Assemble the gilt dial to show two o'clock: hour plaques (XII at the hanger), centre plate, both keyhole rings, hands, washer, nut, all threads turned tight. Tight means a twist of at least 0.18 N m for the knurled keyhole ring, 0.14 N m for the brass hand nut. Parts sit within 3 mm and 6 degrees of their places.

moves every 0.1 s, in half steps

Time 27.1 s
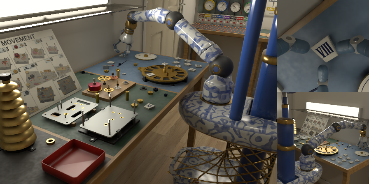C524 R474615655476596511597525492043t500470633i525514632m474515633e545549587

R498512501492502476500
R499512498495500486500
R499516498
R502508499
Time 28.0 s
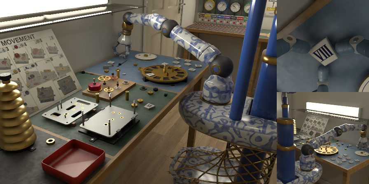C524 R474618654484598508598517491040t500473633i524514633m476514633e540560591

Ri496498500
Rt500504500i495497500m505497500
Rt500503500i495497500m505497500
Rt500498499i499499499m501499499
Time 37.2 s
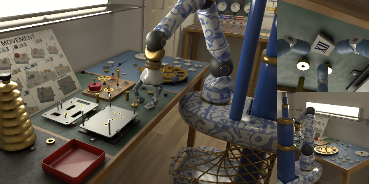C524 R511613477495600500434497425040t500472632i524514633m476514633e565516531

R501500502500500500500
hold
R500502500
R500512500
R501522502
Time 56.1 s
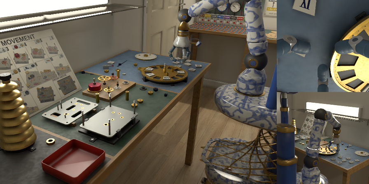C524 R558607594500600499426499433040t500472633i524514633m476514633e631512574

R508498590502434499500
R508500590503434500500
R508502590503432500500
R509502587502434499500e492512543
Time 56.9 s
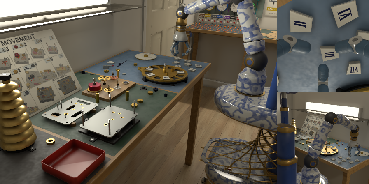C524 R562608634500600499518499402040t500472633i524514633m476514633e627517592

R506514570502448499500
R504518554503460500500
R503520535501474502500
R503516518501486502500
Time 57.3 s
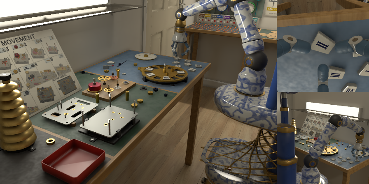C524 R563612644500600499544499410040t500472633i524514633m476514633e625521601

R502508506
hold
hold
hold
R499512498
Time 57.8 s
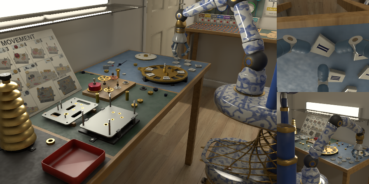C524 R563613644500600500544500410040t500472633i524514633m476514633e625521601

R499526498500498500500
R499524498
R499516498
hold
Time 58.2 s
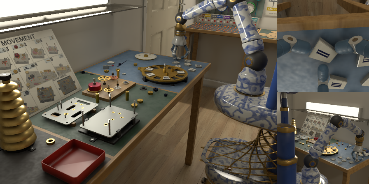C524 R563618644500600500545500411040t500472633i524514633m476514633e624522602

R500502500
hold
hold
Rt500506500i495497500m505497500
hold
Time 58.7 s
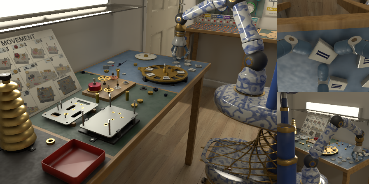C524 R563618644500600500545500411034t500475633i522513633m478513633e624522602

Ri495497500m505497500
Rt500503500i495497500m505497500
Rt500499499i497499498m502498498
Rt500502498i494497496m506497496
Rt500505496i491495493m509495493
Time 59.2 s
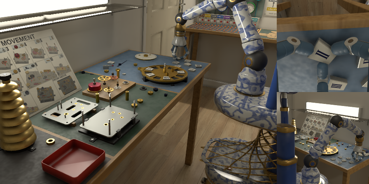C524 R563618644500600500545500411030t500477633i520511633m480511633e624522602

hold
R499488498
R498466494500502500500
R490446475500506500500m510497495
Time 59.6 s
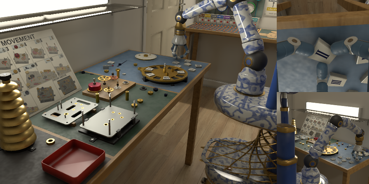C524 R562615643500600500545500411029t500478632i520510633m480510632e625521601

R474436447500512500500
R460442420500518500500i490497495
R452458402500522500500
R446474391499524498500
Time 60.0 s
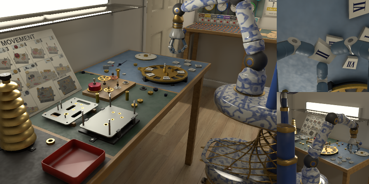C524 R554603627500600501533501406029t500478632i520510633m480510632e625517592

R444488388499526498500
R443498390498526501500
R445504389498524501500
R449510399498524501500
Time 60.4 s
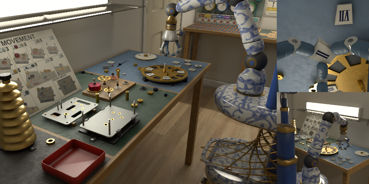C524 R542602603500600501514501401029t500478631i520510633m480510632e618518586

R456516411498520501500
R467522433498516501500
R478526456500510500500
R489520478500504500500
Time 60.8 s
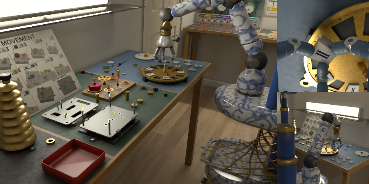C524 R534606588501600501502501400029t500478631i520510633m480510632e612520583

R497508492498502501500
R500500500t500504499i489497494
hold
hold
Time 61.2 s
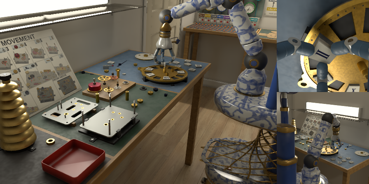C524 R534607586500600500501500400029t500478632i520510633m480510633e611520583

R500510500m511497494
R499520498
R500518500
R500512500
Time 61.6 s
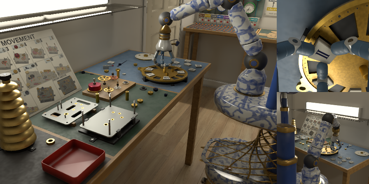C524 R533610586500600500501500400029t500478632i520510633m480510633e610521583

R500508500
R500506500
R500504500
Rt500503498m511498494
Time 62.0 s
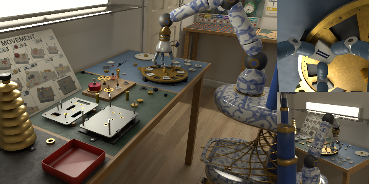C524 R533612586500600500501500400029t500478632i520510633m480511633e610521584

hold
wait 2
Rt500502499i491498495m508498496
Rt500501500i497499499m503499499
Rt500499500i501500500m499500500
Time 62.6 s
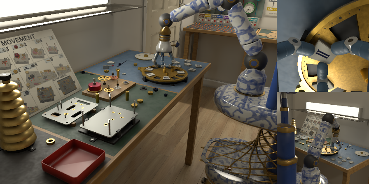C524 R533612586500600500501500400029t500478632i520510633m480511633e610521584

Rt500498500i501501500m499501500
Rt500497500i502501500m498501500
Rt500497500i503502500m497502500
Rt500496500i504503500m496502500
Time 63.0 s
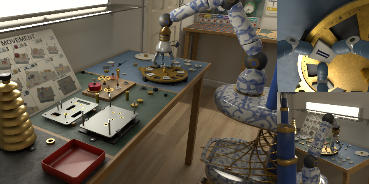C524 R533612586500600500501500400035t500475632i523512633m478512633e610521584

Rm497502500
Ri501502500
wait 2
R500498500
R503494500
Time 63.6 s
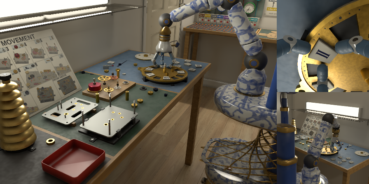C524 R533612586500600500501500400040t500472632i524514633m475513633e610521584

R510482507500496500500
R523474518500488500500
R546478533500478500500
R569486551500468500500
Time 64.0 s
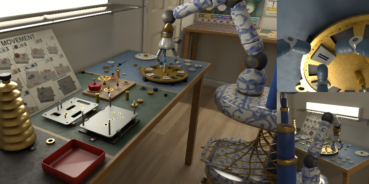C524 R539608590500600500510500400040t500472632i524514633m475514633e616518583

R584492562500460500500
R590498566500458497500
R590502566500458497500
R586506564502458499500
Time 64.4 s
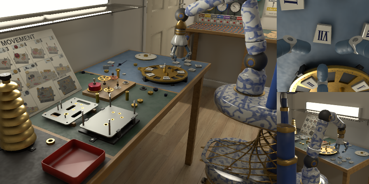C524 R558607604500600500540500408040t500472632i524514633m475514633e630513581

R578512557502462499500
R564516548500468497500
R545522534500478497500
R527524520500488500500
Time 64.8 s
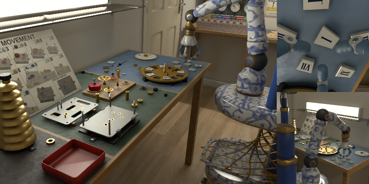C524 R573611615500600500560500420040t500472632i524514633m475514633e636511579

R511516509
R502504503502498499500
hold
hold
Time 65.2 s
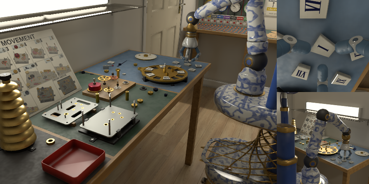C524 R574613616500600500563500422040t500472632i524514633m475514633e636511580

R500512497500504500500
R500524497
R499522498500502500500
R500514500
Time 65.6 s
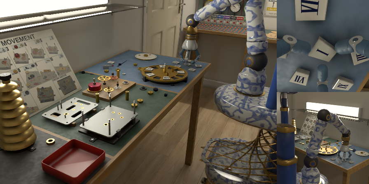C524 R574616616500600500561500421040t500472632i524514633m475514633e635512581

R500508500
hold
hold
hold
Rt500506501i495497500m505498500
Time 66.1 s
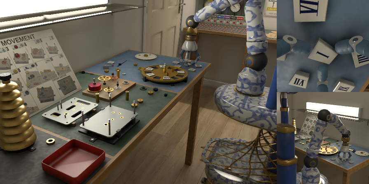C524 R574618616500600500561500421040t500472632i524514633m475513633e635512582

hold
Rt500505500i495497500m505498500
Rt500503500i495497500m505497500
Rt500498499i499499499m501500499
Rt500501498i496498497m504498497
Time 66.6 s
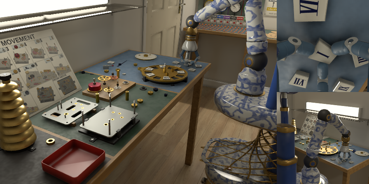C524 R574618616500600500561500421029t500478633i520511634m480511633e635512582

Rt500504497i492496495m507496495
Rt500506497i490495494m510495494
R499488498
R496468498t500505498
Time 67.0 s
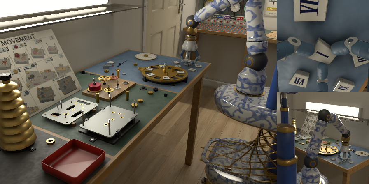C524 R574617616500600500561500421029t500478632i520510633m480511632e635512581

R481450487500502500500t500504498
R457438472500504500500i489497494
R432442457500504500500
R413456444500506500500m511497494
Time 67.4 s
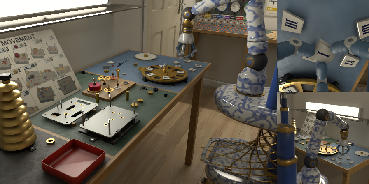C524 R565605610500600501559500419028t500479631i520509633m480510632e634512579

R401474438498508501500
R396486434498508501500
R396496434498506501500
R399504435498506501500
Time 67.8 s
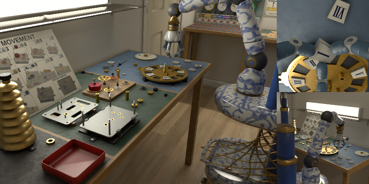C524 R545601598501600500555500417028t500479631i520509633m480510632e620517585

R408512441500508503500
R421518451500506503500i488498494
R442522463500504503500m512498494
R464526477
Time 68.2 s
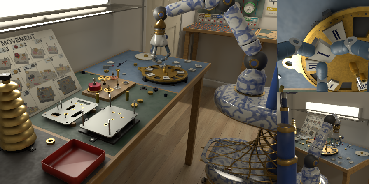C524 R525605585501600500551500414028t500479631i520510633m480510632e605525586

R482520488t500502499
Rm511498494
R498500501
Rm512498494
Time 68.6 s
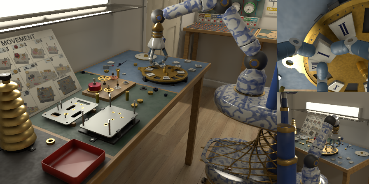C524 R523607583500600500551500414028t500479631i520510633m480510632e602527586

Ri488498493
R502500503500508500500
R504502509500522500500
R503504510500524500500
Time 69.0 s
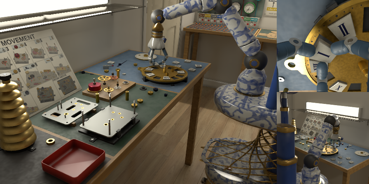C524 R523608584500600500544500410028t500479631i520510633m480510633e603526586

R502508506t500501499i488499493
R501508502
hold
Rt500501500
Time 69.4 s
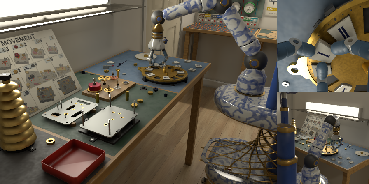C524 R523609585500600500539500408028t500479631i520510632m480510633e602527586

hold
hold
R500498500i494499497m506499497
Rt500500499i499500500m501500500
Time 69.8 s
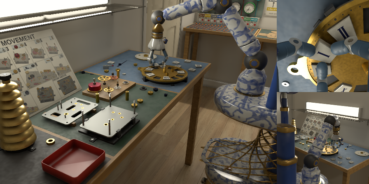C524 R523609585500600500539500408028t500479631i520510632m480510633e602527586

R500496500t500499500i501501500m499500500
R500494500500502500500t500498500i502501500m498501500
R504486502500510500500t500497500i503501500m497502500
R507478507500522500500t500494501i504503500m496503500
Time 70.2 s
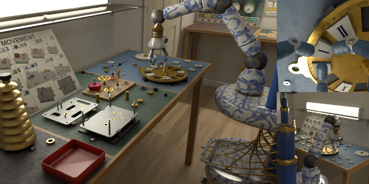C524 R523607585500600500536500407032t500477631i522511633m478511633e603526585

R515482514500544500500i503503500
R522490521499566498500t500496501
R528492525499578498500m500501500
R529494526500586500500i500501500m500501500
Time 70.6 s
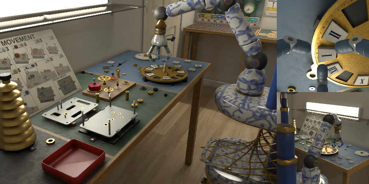C524 R528604589500600500491500400040t500472632i525513633m475513633e607523584

R530496525500588500500
R530498525500586500500
R530498525499588498500
R529498526499588498500
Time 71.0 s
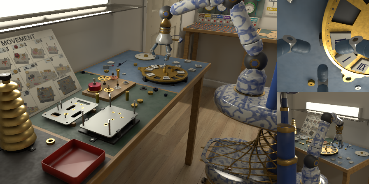C524 R535604595500600500430500428041t500472632i524514633m475514633e612519581

R530498528500588500500
R531498527500588500500
R530496525500588500500
R529498526499588498500
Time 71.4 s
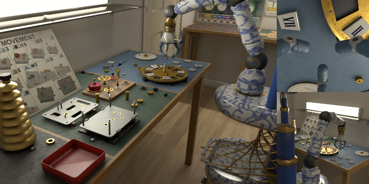C524 R541603601499600500401499489041t500472632i524514633m475514633e617517579

R530500528499588498500
R529500526500586500500
R530498525500588500500
R529500526500588500500
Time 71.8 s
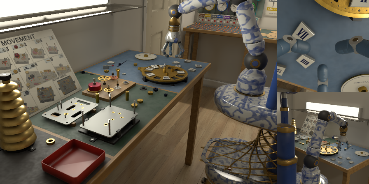C524 R548603607500600500416500554041t500472632i524514633m475514633e620515578

R530500528500588500500
R531500527499588498500
R530502525499588498500
R529502526500588500500
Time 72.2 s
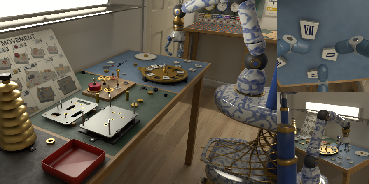C524 R555603613500600499469501595041t500472632i524514633m475514633e623514577

R529502526500588500500
R530502525502588499500
R530504525502586499500
R530504528500586500500
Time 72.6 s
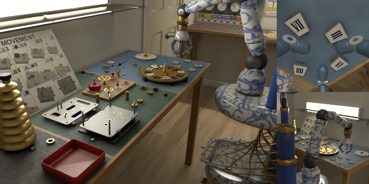C524 R561604618500600500528500596041t500472632i524514633m475514633e626513576

R530504528500588500500
R530506525500588500500
R529508526500588500500
R529508526499586498500
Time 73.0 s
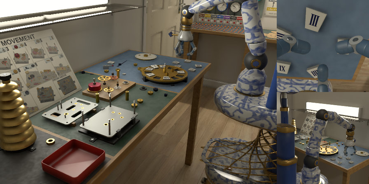C524 R568605624500600500582500557041t500472632i524514633m475514633e627513576

R530512525499586498500
R529514526502584499500
R525516524502574499500
R520518518500558500500
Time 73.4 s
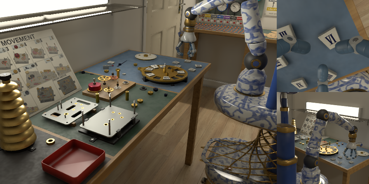C524 R575609630500600500599500489041t500472632i524514633m475514633e627513577

R514520512500542500500
R507522507502526499500
R504514502502512499500
hold
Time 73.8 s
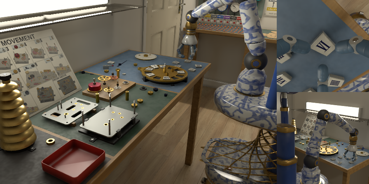C524 R577613632501600500594499467041t500472632i524514633m475514633e626514578

hold
hold
R498512501
R497526502500500503500
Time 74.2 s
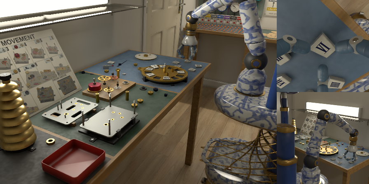C524 R577615632500600500594500467041t500472632i524514633m475514633e625514578

R498526501
R500516500
hold
R500502500
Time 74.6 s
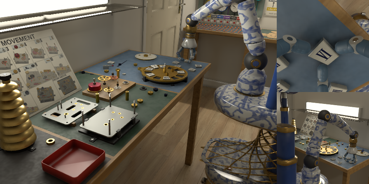C524 R576618632499600500594500467041t500472632i524514633m475514633e624514579

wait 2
Rt500503500i497499500m503499500
Rt500505500i496498500m504498500
Rt500505500i496497500m504497500
Ri496497500m504497500
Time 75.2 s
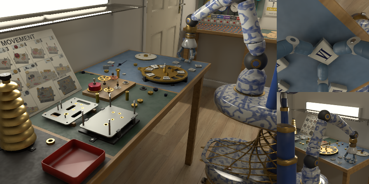C524 R577618632499600500594501467033t500476632i521512633m479512633e624514579

Rt500503500i496497500m504497500
Rt500498500i499500499m501500499
Rt500501499i495498497m505498497
Rt500505497i491495494m509495494
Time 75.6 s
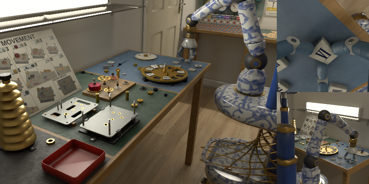C524 R577618632499600500594501467030t500476632i520511633m480511633e624514579

R500496500500498500500t500507496i489494493m511494493
R499478496500494500500
R496458488500488500500i488495493m511496494
R491450470500470500500t500504498
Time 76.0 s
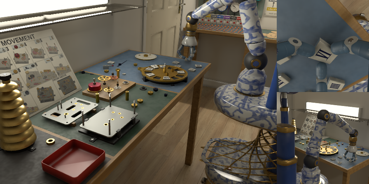C524 R576613631499600500596501471028t500479631i521510632m480509632e626513578

R485452452500448500500i487496493m512497494
R484460440502434499500
R481470432500426497500
R479480429499422498500
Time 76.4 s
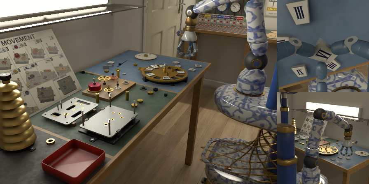C524 R572604618500600501598500519028t500479631i521510632m480509632e633511573

R479486429500422500500m512498493
R480488428500422500500
R480490428499422498500m513498493
R480492428497422500500i486497492
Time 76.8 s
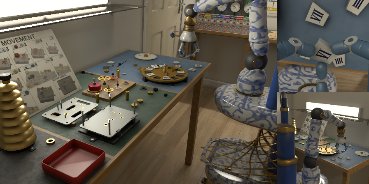C524 R568602602500600501569499572028t500479631i521510632m480509632e637510570

R480494431497422500500
R479498429500422500500m513499493
R479500429500422500500
R480502428497422500500t500503499
